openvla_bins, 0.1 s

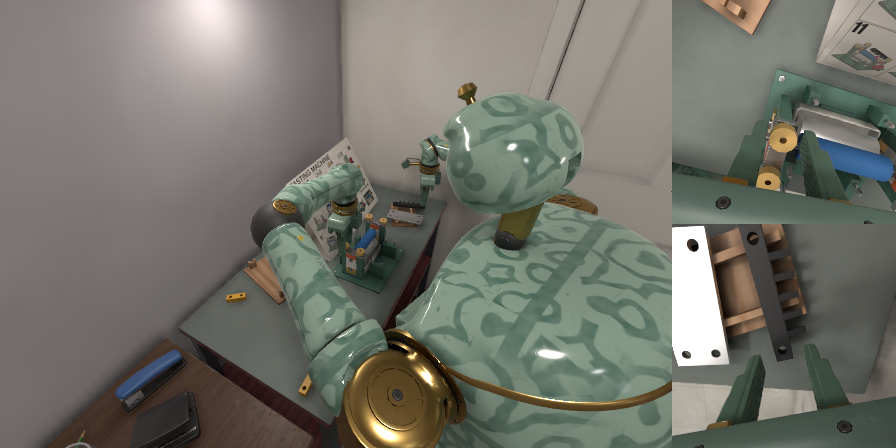R 333 -93 1184, 3 79 61, 22 -60 77, 38. L 26 58 894, 3 80 60, 44 -55 71, 32. Base. Camera 1514, -3 -79 -61

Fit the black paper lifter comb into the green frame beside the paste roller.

128 128 128 128 128 128 87 128 128 129 129 156 150 34 128 128 128
